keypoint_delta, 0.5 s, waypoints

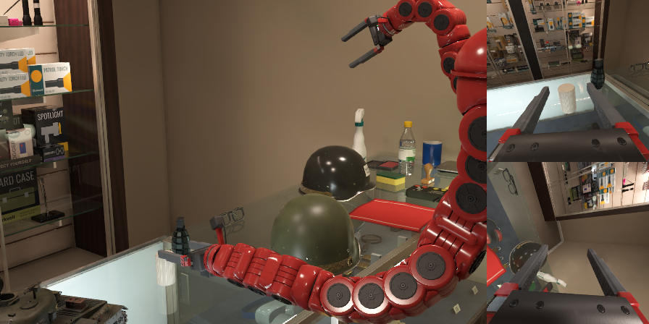R 319 91 1814, -62 51 60, -19 -84 51, 80. L -163 514 1302, -66 13 74, 75 1 66, 76. Camera 1577, 0 23 97, 100 2 0

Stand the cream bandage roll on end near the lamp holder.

R500500500500500500500500500 L503524491496502498498503495
